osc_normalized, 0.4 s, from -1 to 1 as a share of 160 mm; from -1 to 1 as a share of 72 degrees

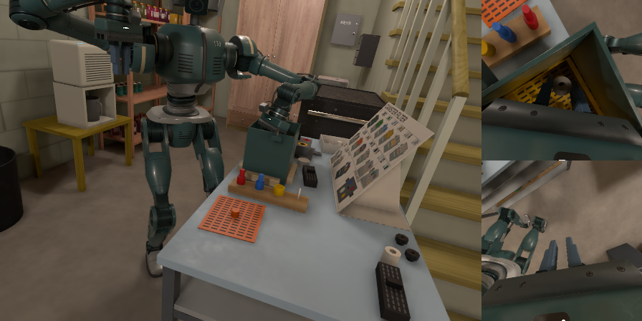R 335 -315 316, 0 0 -100, 49 -87 0, 18. L 443 113 95, -1 -35 -94, -100 1 1, 32. Base. Camera 1189 -431 433, -78 49 -39, 48 87 13

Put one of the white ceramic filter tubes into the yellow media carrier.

[0.000, 0.000, 0.000, 0.000, 0.000, 0.000, 0.67, 0.000, 0.000, -0.041, 0.000, 0.000, 0.000, 0.56, 0.000, 0.000, 0.000]
